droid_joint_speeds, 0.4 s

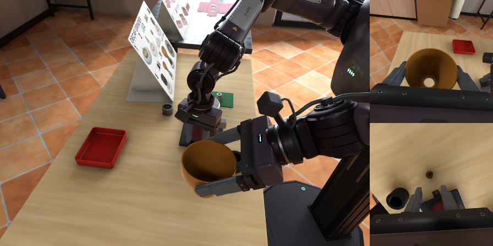R joints 108 4 -116 68 -70 24 -77, 571 -3 101, 4 5 -100, 79 -61 0, 38. L joints 121 70 -108 118 -46 -14 -62, 604 231 283, 79 -25 -56, -29 -96 0, 94. Torso joints 661. Base. Camera 693 513 641, -12 -74 -67, -99 15 2

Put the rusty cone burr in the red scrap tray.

[0.25, 1.32, 0.36, 1.28, 0.38, -0.43, 0.06, 0.65, 0.00, 0.01, 0.00, 0.00, 0.01, 0.01, -0.01, 0.20, 0.000, 0.000, 0.000, 0.000]
